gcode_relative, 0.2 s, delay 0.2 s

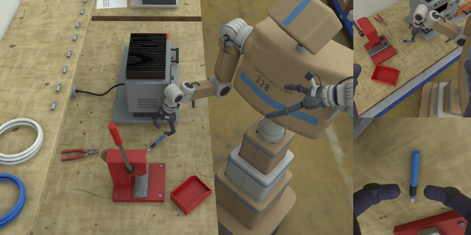R 373 -362 61, 27 -8 -96, -9 99 -11, 26, tips 0 -22 130, 0 21 131. L 262 82 546, 18 -77 -61, -98 -20 -3, 126, tips 0 75 146, 0 -74 147. Camera 992 346 1335, -45 -44 -78, -71 71 1

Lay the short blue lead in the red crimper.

T1 G91 G1 X0.9 Y-1.0 Z-18.3 A0.0 B0.0 C0.0 S26.6
